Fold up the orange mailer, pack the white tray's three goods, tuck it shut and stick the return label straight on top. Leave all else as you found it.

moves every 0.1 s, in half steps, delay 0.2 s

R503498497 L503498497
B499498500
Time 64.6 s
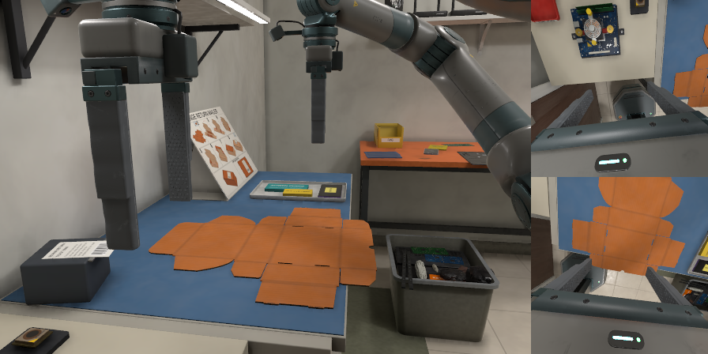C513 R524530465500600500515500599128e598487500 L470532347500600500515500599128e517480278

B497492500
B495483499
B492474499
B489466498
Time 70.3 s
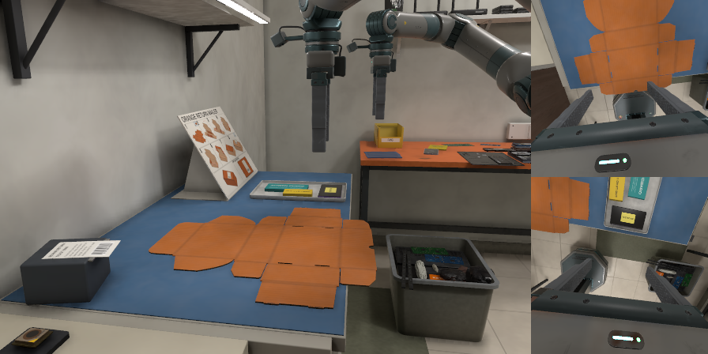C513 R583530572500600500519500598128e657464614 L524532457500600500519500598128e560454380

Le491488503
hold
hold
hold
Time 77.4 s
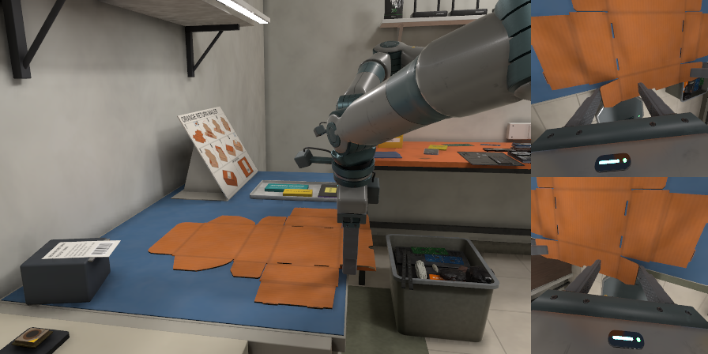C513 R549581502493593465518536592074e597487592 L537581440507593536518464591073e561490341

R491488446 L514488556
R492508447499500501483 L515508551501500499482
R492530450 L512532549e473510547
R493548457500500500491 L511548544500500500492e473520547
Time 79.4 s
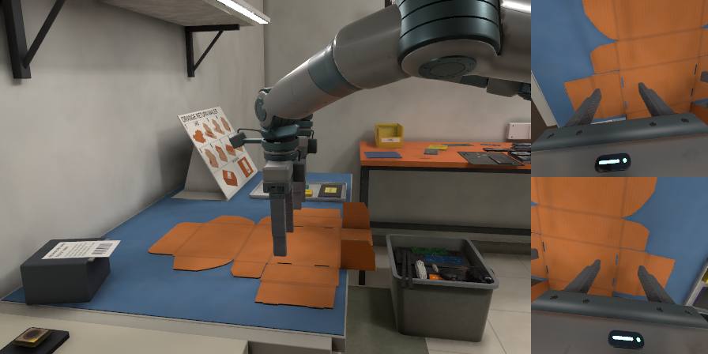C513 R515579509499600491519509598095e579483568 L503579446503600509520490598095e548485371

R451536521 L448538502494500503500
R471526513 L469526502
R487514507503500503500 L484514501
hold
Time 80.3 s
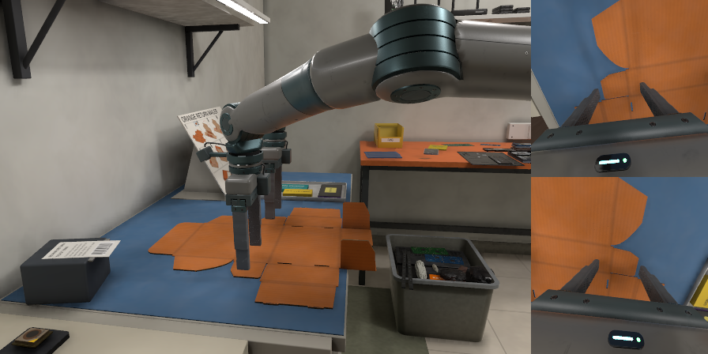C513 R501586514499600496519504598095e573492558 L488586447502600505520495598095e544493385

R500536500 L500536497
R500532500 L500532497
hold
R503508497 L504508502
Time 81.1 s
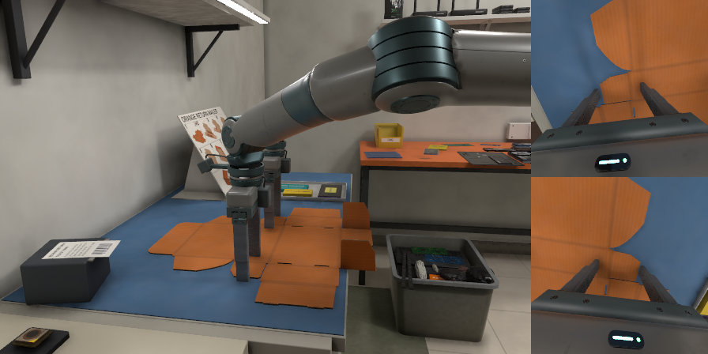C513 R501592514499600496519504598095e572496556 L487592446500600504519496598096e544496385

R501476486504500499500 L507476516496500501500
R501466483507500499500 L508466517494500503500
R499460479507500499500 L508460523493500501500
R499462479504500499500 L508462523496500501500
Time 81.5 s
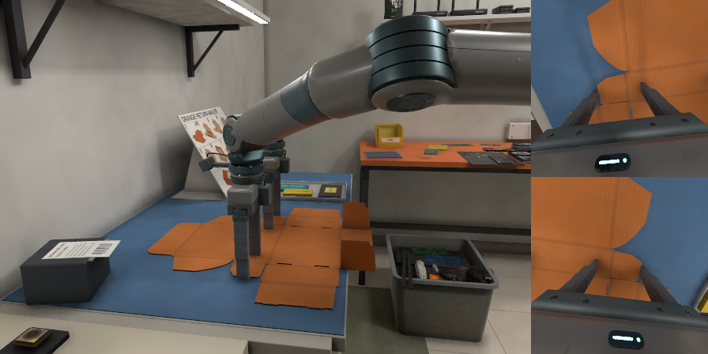C513 R500591513500600499520501598097e571494553 L488591447500600501519499598097e544495388

R503476494489500502500 L504476507511500498500
R505494514470500506496 L502494487530502494495e505514441
R507512529457500510500 L498512474544500492500e508542408
R509520530453500511495 L497520473547500492497e513556403
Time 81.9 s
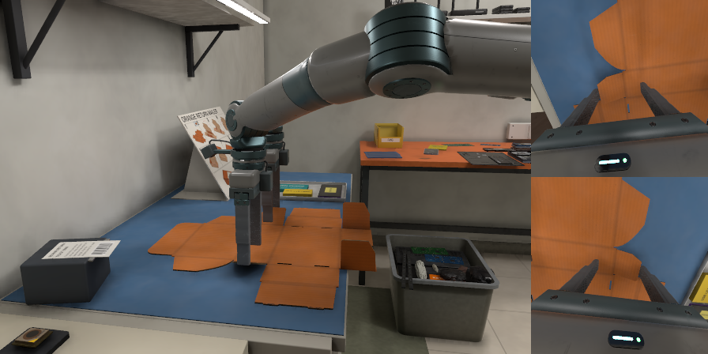C513 R500585512501600502520498598096e571491550 L488585449499600497519503598097e544491390

R505514512457500510500 L500514489541500492500e511558430
R500500492463500507500 L505500509537500493500e507544455
R497476479470500506500 L508476523530500494500e505528473
R495456474477500505496 L508456526523500495496e505508485
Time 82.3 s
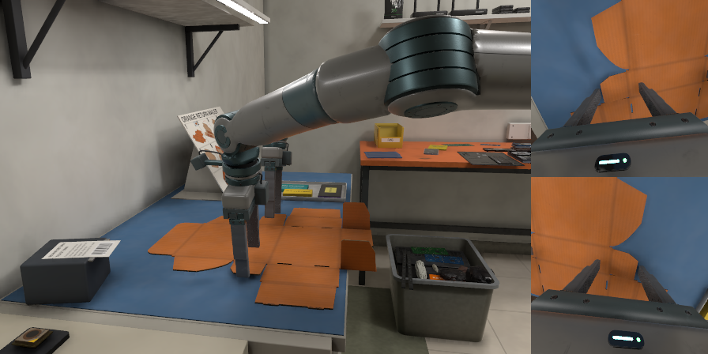C513 R501588515495597478519522596090e577497567 L487588445504598522519478596090e546498375

R496446463 L510444537
R495444447491500503482 L514444553510502499483
R492456447496500501500 L514456556
R491468446497500500477 L514468556503500500477
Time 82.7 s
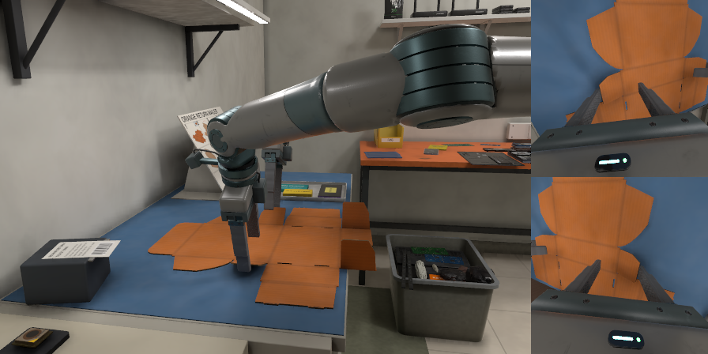C513 R500583512493593465518536592087e580498572 L488583448506594535518465592086e547499370

R491486446 L515486554
R492506447500500500482 L514508553500500500482
R493530452 L512530549
R493548457500500500492 L510548543500500500492
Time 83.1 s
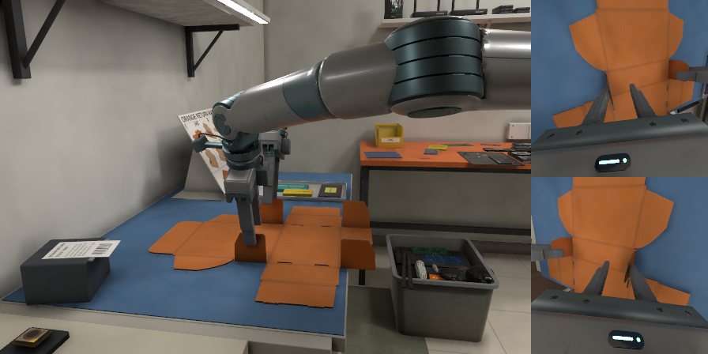C513 R499577503493593463518537591048e577496567 L490577457506593537518463591049e546497374

R496558466 L509558533
R498550477500500500506 L506550521500500500505
R503508503506500500500 L503508497494500503500
R510462529513500499527 L498462472487500504526e500464506
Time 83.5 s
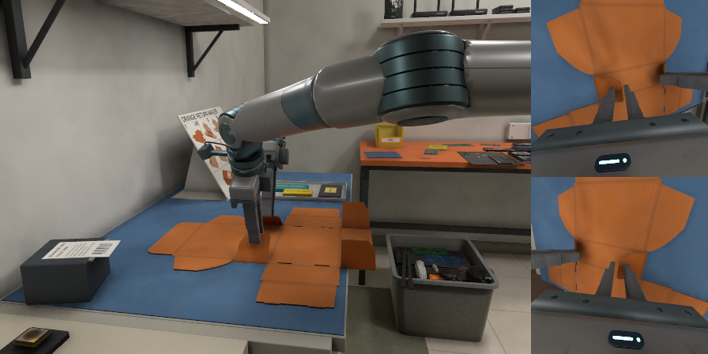C513 R497584496493593463518537591022e574500561 L491584465507593536518463591022e544501380

R522436559524500497500e504432504 L498436439476498506500e504434496
R541438576533500494519 L507436417469498507519e506426489
R567456577533500494500 L533456404467500506500e514432465
R592474573529500493515 L556474399472500505516
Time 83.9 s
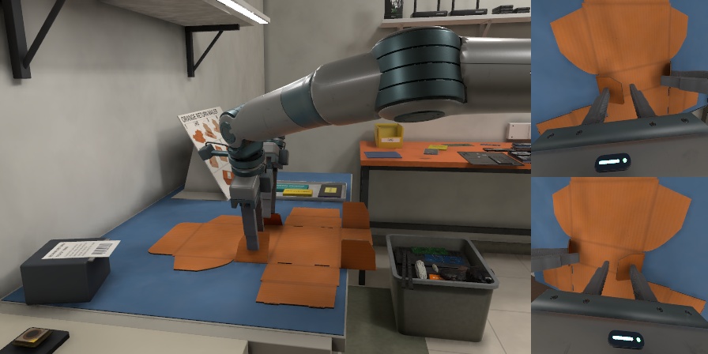C513 R498582499494595469519532593049e574497561 L491582462505595531518469593048e544497380

R606490570523500495500 L570490394476500503500
R609500573520500495511 L572500392481500504510
R603510582516500496500 L564510386483500502500
R593518585513500496506 L552518386487500501506e531490422
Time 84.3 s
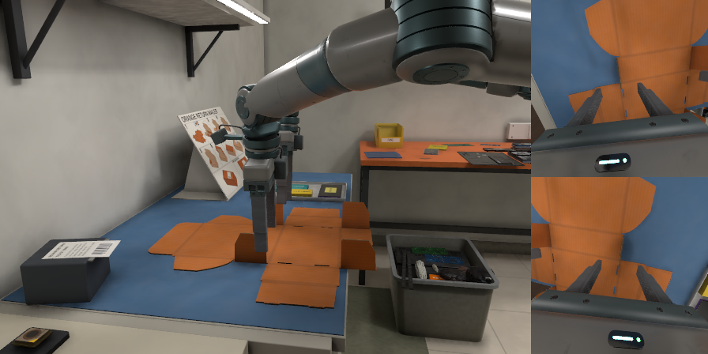C513 R510576511497599486519515597083e579484568 L498577446502599515519485597084e548486371

R576534579510500496500 L539534398490500501500
R560548564 L528546419493500501500
R539544542e513516523 L519544447494500500500
R525532526503500497500e505514512 L513532466
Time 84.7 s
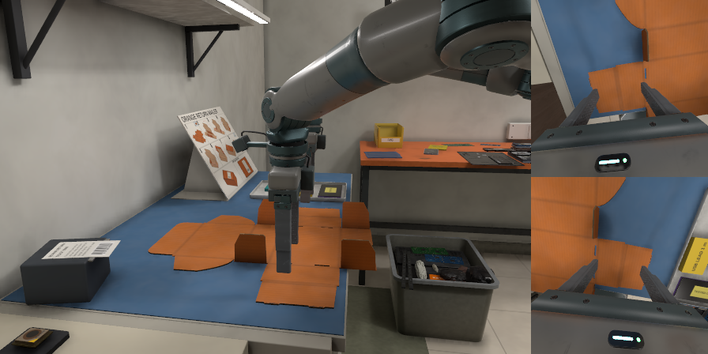C513 R526579525498600494520507598100e588481580 L507579427500600507519493598100e553483357

R512516513e499508501 L506516483
Re497504497
hold
L503498500
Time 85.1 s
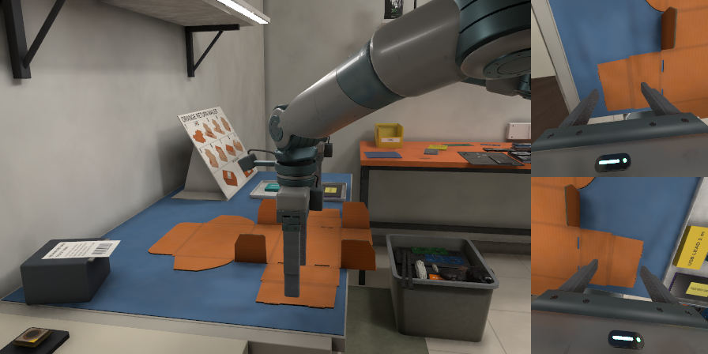C513 R531585531499600496520505598100e590483584 L509586420500600504519496598100e555485353

R503498500
hold
hold
R503514500 L504512502
R503528503499498501500 L504526502
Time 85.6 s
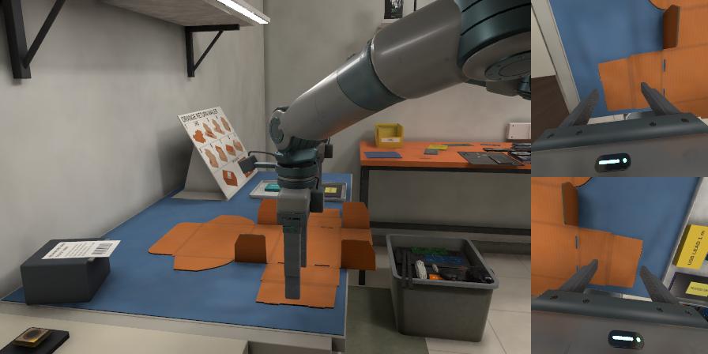C513 R531586531499600496520504598100e590482584 L509586420500600504519496598100e555486353

R503536503 L504534502
R501532501 L501532501
R501518501
R501508499 L503508503
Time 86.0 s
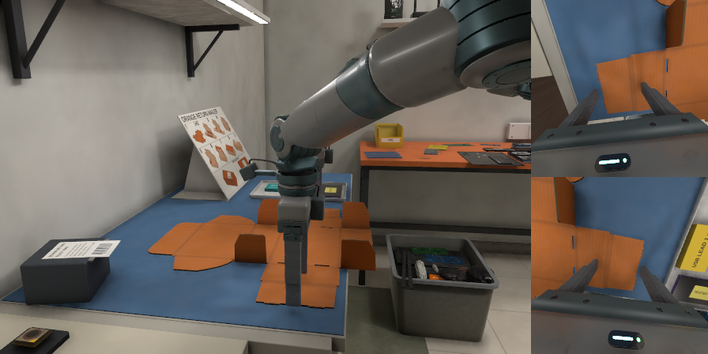C513 R531590531499600495519505598100e590485584 L509590420500600504519496598100e554487353

R499500487 L505500512
R498500477 L508500523
R498494474500500500500 L508494526
R498488480503500500500 L505488520499500499500
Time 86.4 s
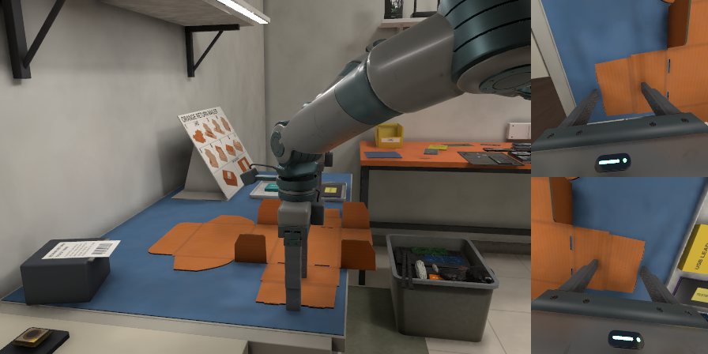C513 R531592530499600496519504598101e589486584 L510592421500600504519496598100e554489354

R499480484504500499500 L505480514497500500500
R499472484506500500500 L504472516494502503500
R499468482508500500500 L505468517491502503500
R498466480511500498500 L506466521489502502500e489472541
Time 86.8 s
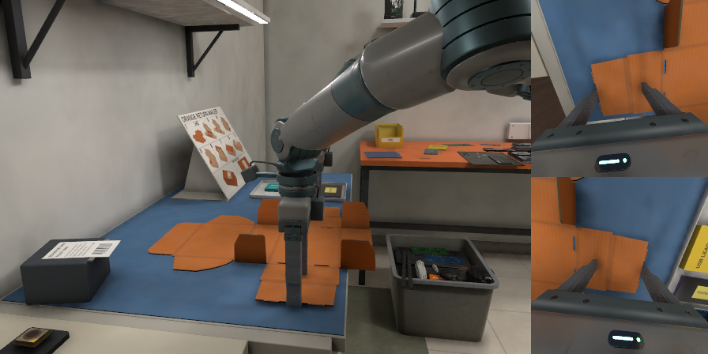C513 R531590529500600499519501598103e588485581 L510590422500600501519499598102e553488356

R497468476516500496500 L506468524484500504500e485468555
R497472473521500497500 L507472529479500503500
R495476472526498495500 L507478529474500505500
R497484473524498497500 L508482526476502506500
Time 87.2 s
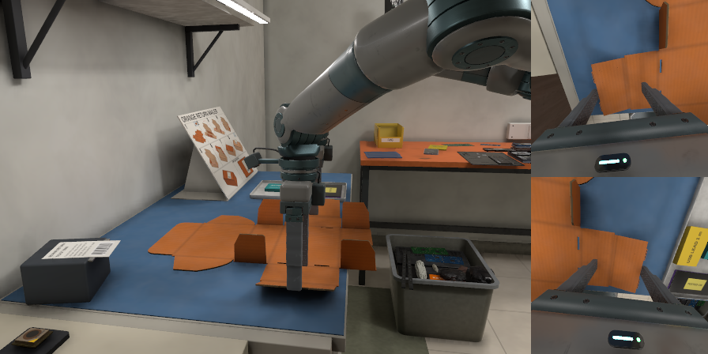C513 R530585527502600509519491598102e585481576 L510585424498600491519509598102e551483362

R502494493503498500500 L504492507496502501500
R505504514479500503500 L501504486521502497500
R507514531459500508500e556530604 L495516469541500492500
R510520537452500510500 L496520463548500490500
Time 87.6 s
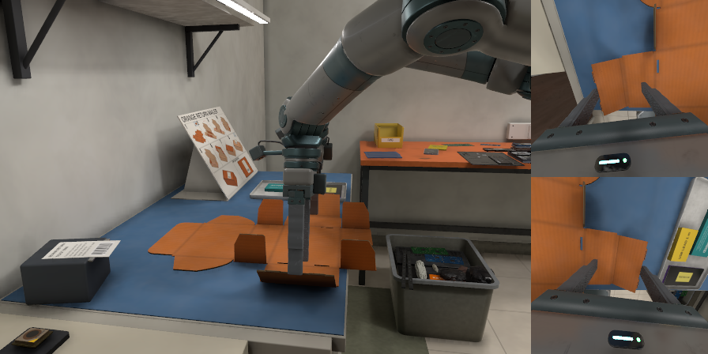C513 R530583525504598520519480596101e579477565 L511583426496598480519521596101e549478373

R509524533453500511500 L495524469548500490500
R506524524456500511500 L497522476544500492500
R502516511461500509500 L499516490540500493500
R501506499466500507495 L500506500533500494495
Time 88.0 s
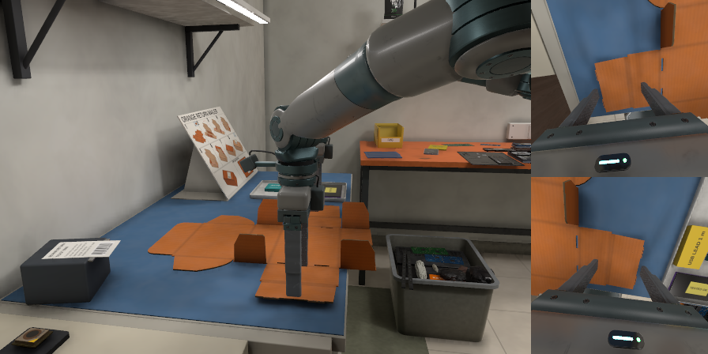C513 R531586531499600494519506598100e589482583 L510587421501600505519494598100e554485355

R500496492474500505500 L502496511526500495500
R499488484480500505491 L505488514519500496495
R499470484481500504500 L505468517519500496500
R498448480480500505500 L506448519521500497500e513498479
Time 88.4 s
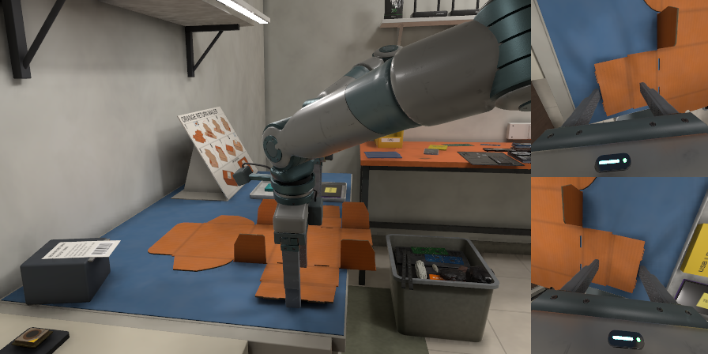C513 R531588531496597476518524595090e597490593 L509588421505597523519476595090e559492344

R497424473474500505500 L509426527526500495500e516492477
R496410463471500507500 L510412537530500494500e516494477
R493406457470500506500 L510406543530500494500e513492482
R492404450473500506500 L511404550528500495500
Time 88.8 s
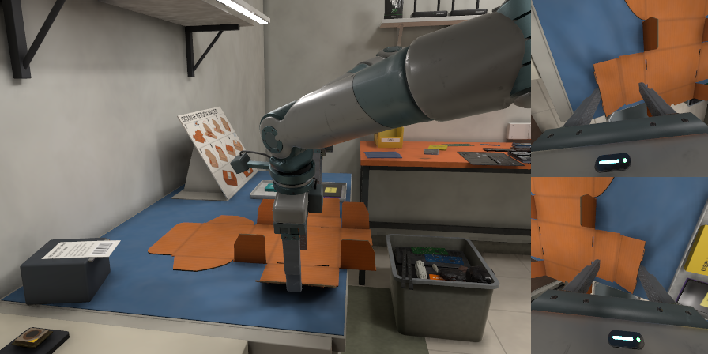C513 R530579528493594466518535592090e601490597 L510579423507594534518465592090e561492340

R491408440474500505500e501488499 L513406559524500497500
R488414429479500503493 L517414569520500495493
R486432415484500504500 L521432584516500496500
R482450402489498502485 L523452598511500498486e473486544
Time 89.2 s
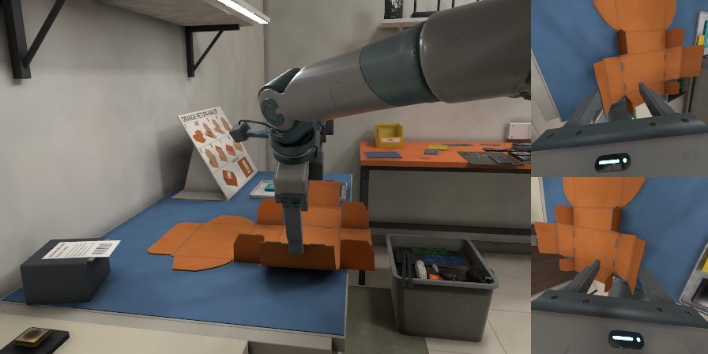C513 R529564520491587452517549586090e604489600 L511564431509587548517451586090e563490338

R481472395 L524472606e465484560
R481486392496500501485 L524486608504500499485e462484568
R482504399 L523504601
R484518406499500501481 L522520594501500499481
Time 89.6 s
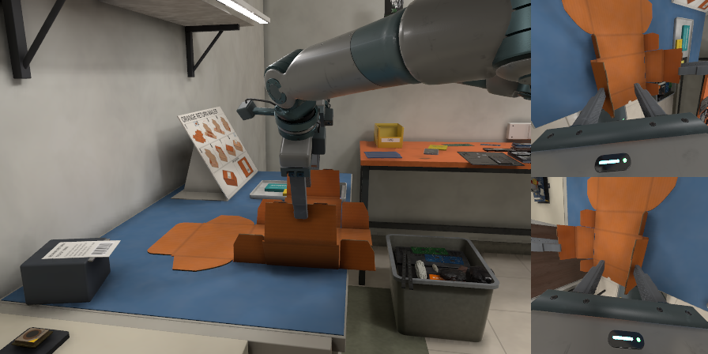C513 R526557504490584447516554583056e599486594 L515557447510584553516446583056e560487343

R486534415e447510440 L520534586
R487542425 L518542576
R492532447 L512534551
R498518472 L509518527
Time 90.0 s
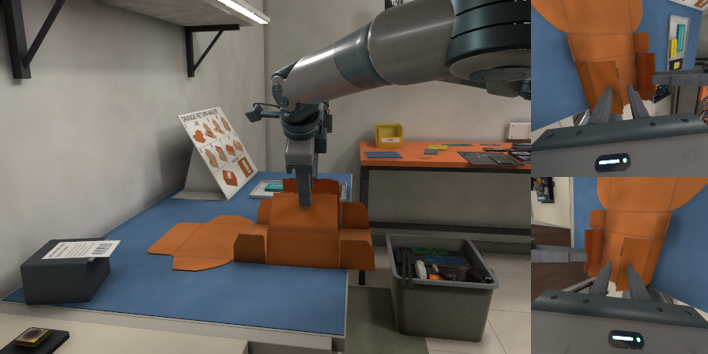C513 R523560489490584447516554583035e590485584 L518560463511584553516446582035e554487354

hold
R503500497
hold
hold
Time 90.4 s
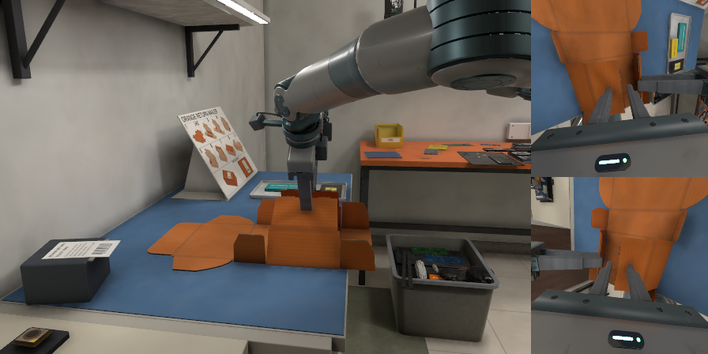C513 R522563484490584446516555582035e586486580 L519563468511584553516446582035e552488358

hold
R509476536503500500514 L494476464497500503515
R516456573507500499535 L487456427494500503536
R523452607511500498500 L480452393487500504500e532470443
R528462616514502495507 L479462380483498502505e530470450
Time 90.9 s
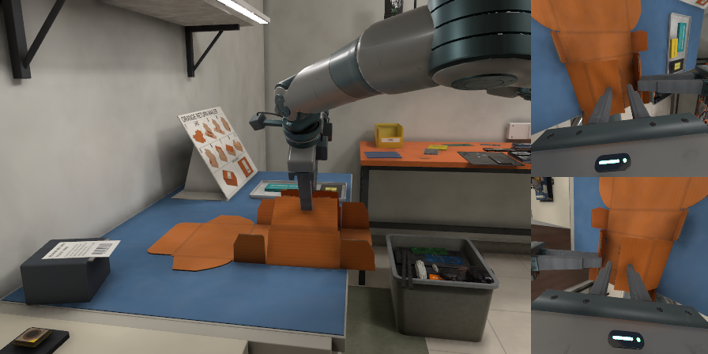C513 R522563484490584447515554583046e587486580 L519563467511584553516446583046e552488358

R526466607512510489500 L481468395480488499500e528464460
R519462588506522483500 L485468419482474495500e524462473
R513456561499530479500 L491462443483464494500e520456484
R509458536495536477505 L496458460485458492504e517454492
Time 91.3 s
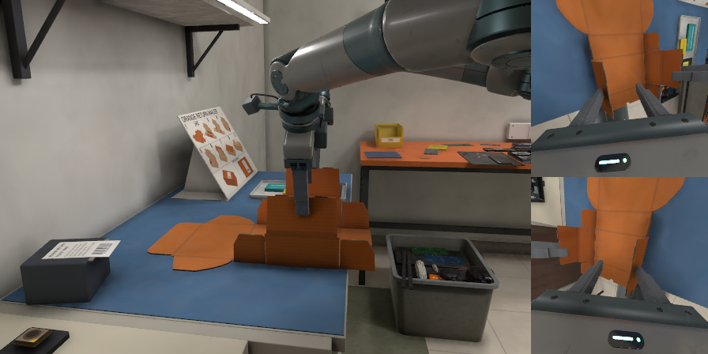C513 R526556502491588453518548586078e595481589 L515556449508588547515453587077e558483348

R505474506492538477500 L505462470485456492500e516454496
R499492479492538477500 L515472481488456492500e513456502
R494510459492538477500 L529490490488456492500
R489522444492538477504 L540504499488456492503
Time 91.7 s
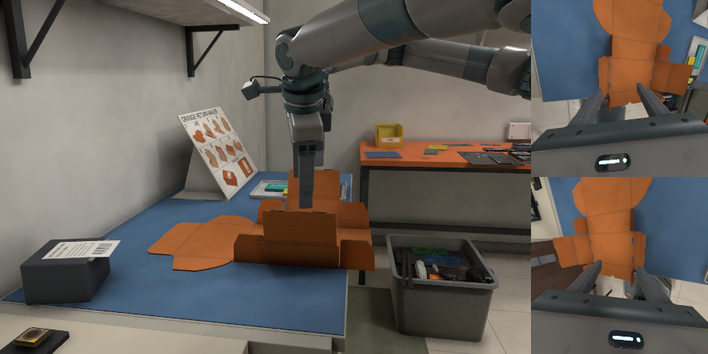C513 R527550510493588453540546579083e600477592 L514550441502592540493460592081e562475345

R489528439491540478500e462504462 L548512502486456491500
R490530436491540478503e462504459 L552516503486456491500
R490530436491540478500e463502458 L554516505488456492500
R490528436491538478500 L556516505489454491504
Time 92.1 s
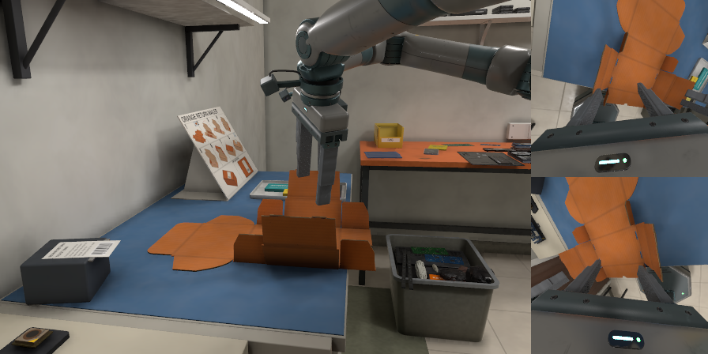C513 R525553502494587450562542566087e595477588 L519550440497594533468468589084e564468346

R490530436490538477500 L556516505489454491500
R490530436490538477505 L555516503488454490500
R490532436491538478500 L555518506486456491500
R488534440491540478500 L554518505486456491503e486490532
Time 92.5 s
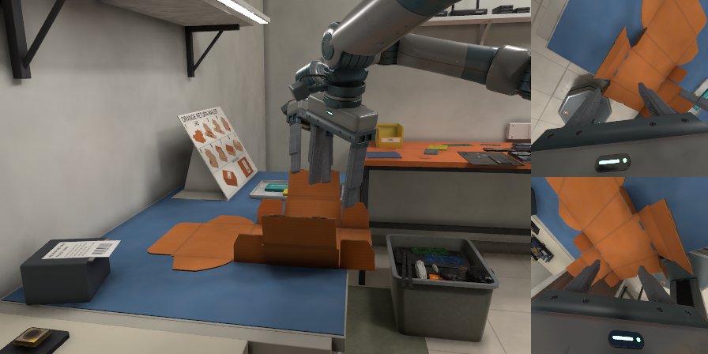C513 R523558491493585447580536548090e590477581 L528553440494597525445476580088e565462349

R489540444492540477500 L548524505488456492500
R489546450492540477505 L538530503488456492500
R490552454491538478500 L525538501488456492500
R490554460491538478500 L517546501488456490504e472518543
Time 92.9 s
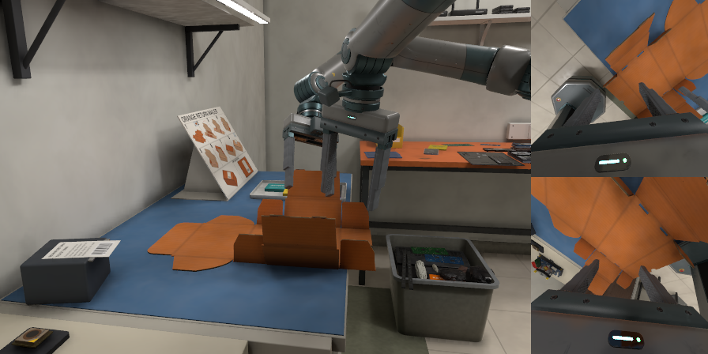C513 R521564481493583445593526527095e584479574 L536556441494598516425485565091e563459354

R490556460490538477500 L510550499488454490500e470526541
R489556461491538478504 L506552500488456492500e467536538
R490554463492536480500 L504550499488458492500
R491548467494534481500 L504544499489462494500
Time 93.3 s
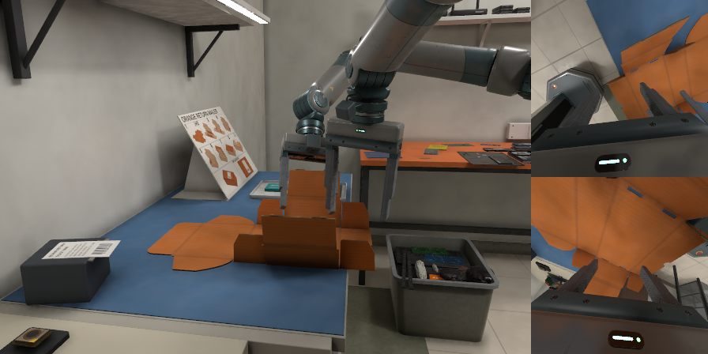C513 R519573474491581443599514504100e580482568 L539563441496600508410493544095e559460361

R495536474495526486500 L504534499493472496500
R496522484495518491500 L504522502494482497500
L503510500
hold
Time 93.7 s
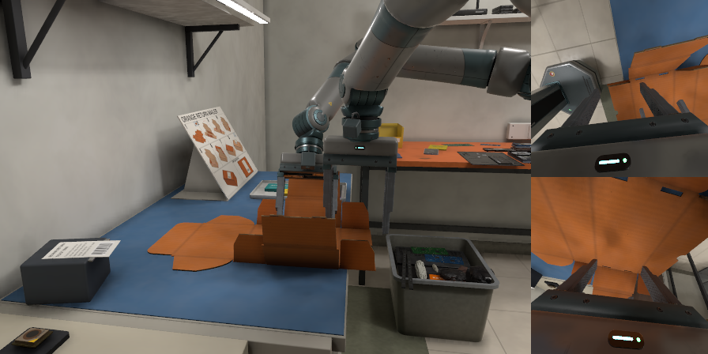C513 R517582468489580441599502485104e576486562 L540571441499600501403499523095e555464366

R503500500500500500500
hold
hold
hold
R500518500e492514488 L499524501e487540495
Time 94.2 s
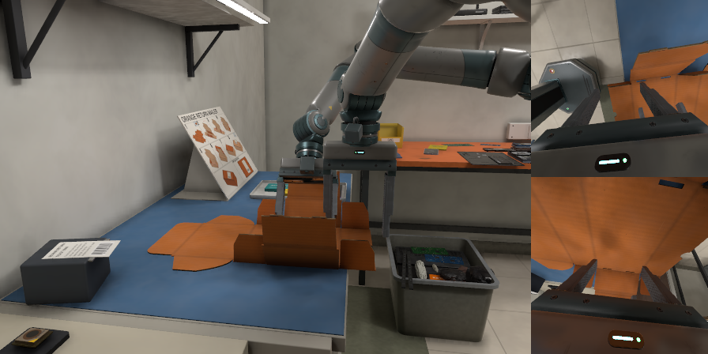C513 R517583467489580441598500481104e576487562 L540573441500600500402500520095e555465368

R499540499e489528485 L496550501501498501500e480562496
R496552496e486542483 L496564501
R496550493e488542484 L494558500500498500496
R499536493e491534487 L491536503500500500500
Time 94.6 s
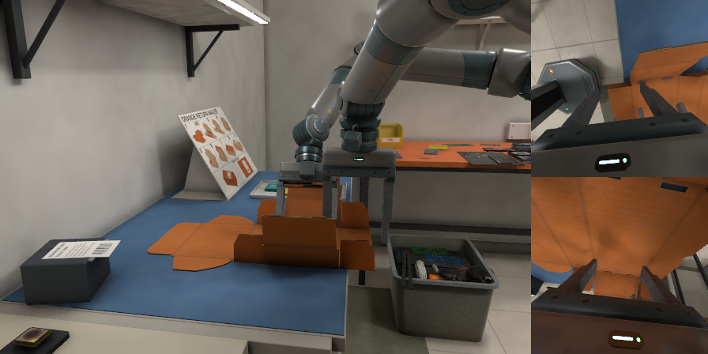C513 R517587467489580441598500481104e575488560 L539578441500600500402500519095e553469367

R504528493e493526490 L487516504500500500494
R506528495503502500500e493522490 L479498503
R507528493e495518491 L473484503
R510528493e495516491 L467472506
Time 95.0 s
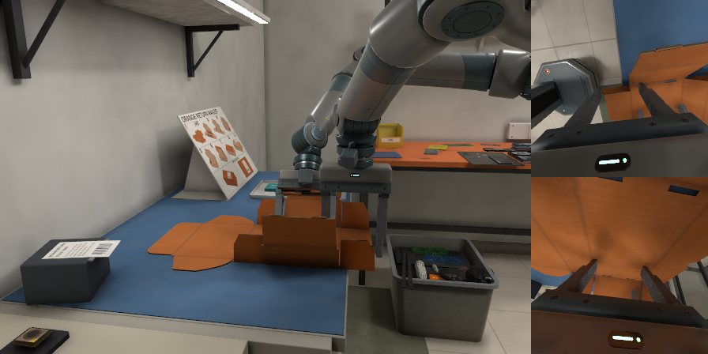C513 R516590467489579440598500481104e574492559 L538584442500600500402500519089e551475368

Re493510487 L461462509
L452460510
L443464512501500504500
R509524495 L436474513
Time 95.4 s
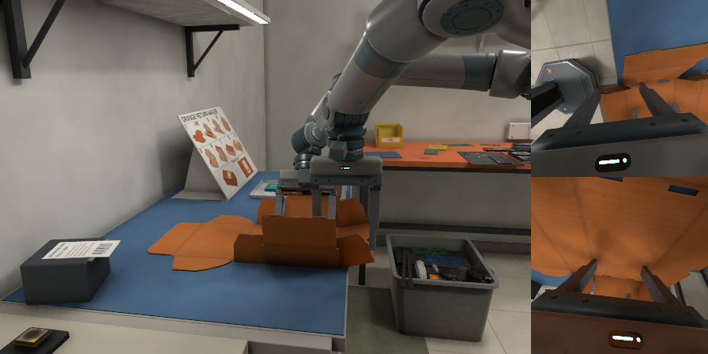C513 R516590467489579440598500481103e574493560 L534579442502600500402502519091e551474369

R507518496 L433482519501500504496
R506514497 L433492519
R504508499 L436504519503500506496
R506502500 L441516516
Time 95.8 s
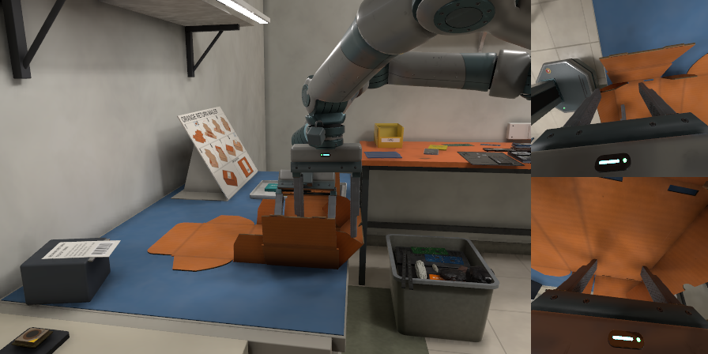C513 R516590467489580440598500481103e574493559 L525574445503600500402503519088e551473371

R507494504503502500485 L450524514
R512480519 L467524509
R518462537504500499479 L484520504
R524448549506500500500
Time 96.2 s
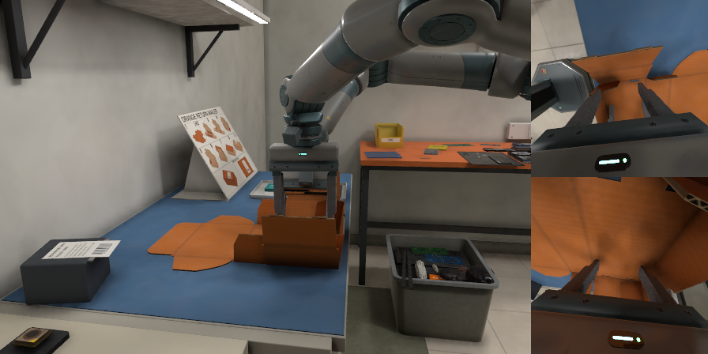C513 R517590467489580441598500481088e574491559 L515574447502600500402502519085e549476375

R528442551506500500488
R531438539504500499500
R533432527501500499488
R535426517
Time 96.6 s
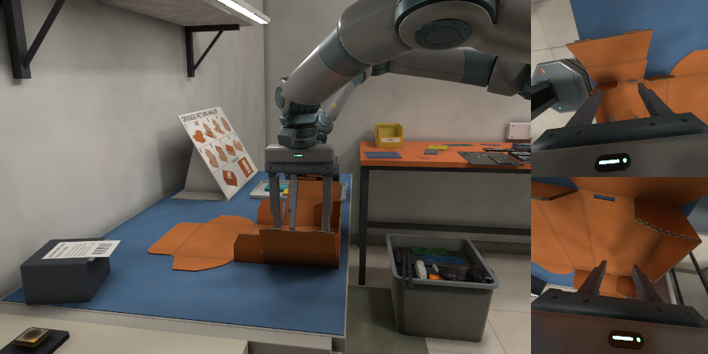C513 R520582474488582443598501481060e578483565 L514575448502600500402502520086e548477376

R539428510
R555444495e525438507
R571470480501498499497e516442491
R568506464
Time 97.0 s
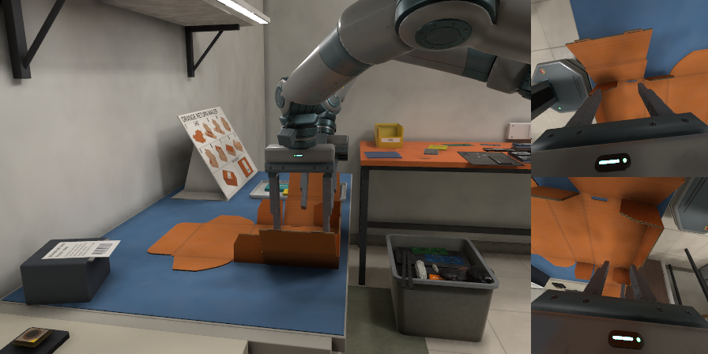C513 R526570477488582444598501480048e583474570 L514575448502600500402502520086e548477376

R551538455
R526564451
R507574455
R501558469
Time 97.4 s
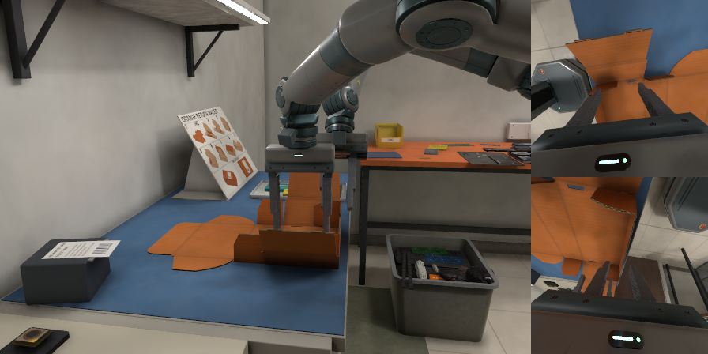C513 R536571472489582444598500481045e584465566 L514575448502600500402502520085e548477376

R501532483
hold
R501502499499500501491
hold
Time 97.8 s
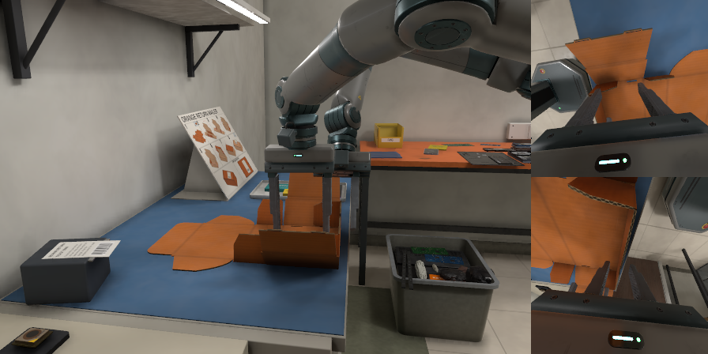C513 R536580467489582444598500481045e579470560 L514575448502600500402502520086e548477376

hold
hold
R500498500500500500464
hold
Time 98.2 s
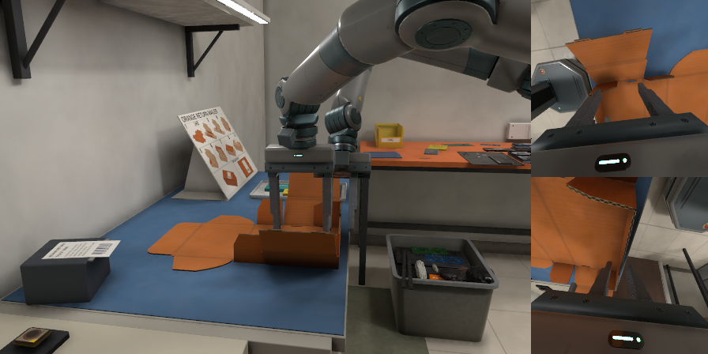C513 R536581467489582444598500481036e579470560 L514575448502600500402502520086e548477376

hold
hold
L497510500
R501502499 L467494503
R501504499 L432476509500498506505
